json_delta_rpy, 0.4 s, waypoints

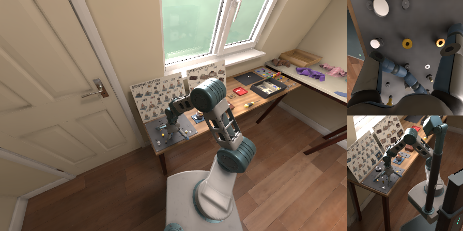R 465 170 741, 1 3 -100, 94 -35 0, 0, tips 0 -9 127, 122 0 140, 0 8 128, -121 0 141. Base. Head -1 50. Camera 17 162 1496, 64 -1 -77, -1 -100 0

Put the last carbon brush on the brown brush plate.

{"arm": {"position": {"x": 0.0, "y": -0.2, "z": 10.0}, "rotation": {"roll": 0.4, "pitch": 0.1, "yaw": 0.0}, "thumb": {"thumb_x": 0.0, "thumb_y": 2.4, "thumb_z": -1.9}, "index": {"index_x": -7.3, "index_y": 0.0, "index_z": 6.3}, "middle": {"middle_x": 0.0, "middle_y": -5.1, "middle_z": -4.1}, "ring": {"ring_x": 7.0, "ring_y": 0.0, "ring_z": 5.5}}, "base": {"forward": 0.2, "left": 0.0, "turn_left": 0.0}}
